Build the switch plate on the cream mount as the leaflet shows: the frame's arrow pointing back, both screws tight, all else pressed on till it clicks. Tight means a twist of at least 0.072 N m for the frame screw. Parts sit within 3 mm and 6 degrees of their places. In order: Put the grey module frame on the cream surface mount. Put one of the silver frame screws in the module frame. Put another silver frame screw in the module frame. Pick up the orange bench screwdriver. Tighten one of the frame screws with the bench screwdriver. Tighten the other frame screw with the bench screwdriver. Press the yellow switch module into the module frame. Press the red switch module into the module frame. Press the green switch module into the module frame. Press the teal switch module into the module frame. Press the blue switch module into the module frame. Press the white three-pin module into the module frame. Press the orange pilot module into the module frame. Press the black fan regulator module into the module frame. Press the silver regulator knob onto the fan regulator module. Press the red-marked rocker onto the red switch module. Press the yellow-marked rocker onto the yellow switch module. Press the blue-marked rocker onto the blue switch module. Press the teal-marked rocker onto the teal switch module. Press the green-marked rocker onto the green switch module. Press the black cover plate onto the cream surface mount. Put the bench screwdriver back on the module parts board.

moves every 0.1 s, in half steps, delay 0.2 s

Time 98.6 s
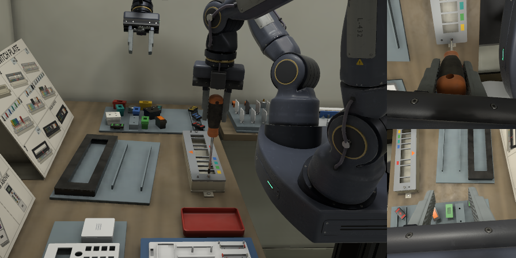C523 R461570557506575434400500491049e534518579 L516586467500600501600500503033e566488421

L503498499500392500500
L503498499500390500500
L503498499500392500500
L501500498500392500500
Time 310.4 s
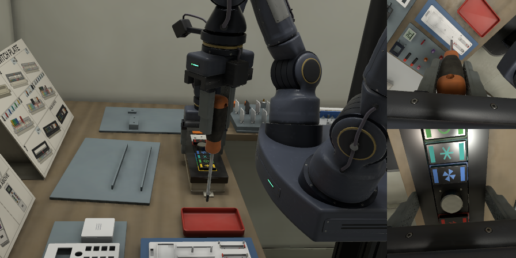C523 R512625502500600500400500490094e532496530 L511567405500600501573499569033e586489398

hold
hold
R502496501
R502476501
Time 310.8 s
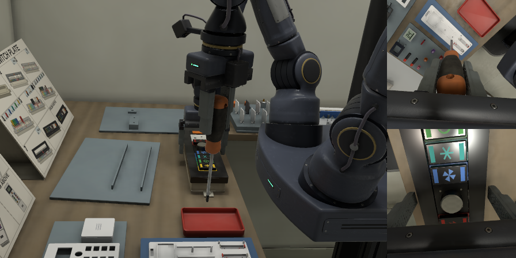C523 R512625502500600500400500490106e532496530 L511567405500600501573499569033e586489398

R499450502498500499500
R493424501487500499500
R482408501475500497500
R463406503467500496500
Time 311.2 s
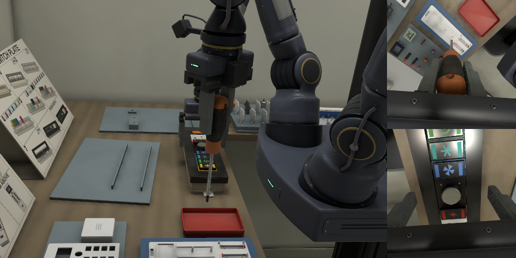C523 R512618502500600499400500490106e537494534 L511567405500600501573499569033e586489398

R449412506462500496460 L500498504
R440416506462500496460 L494500519505504504500
R435414508460500497460 L488502541509510509500
R436414506460500495500 L481506566514516513500
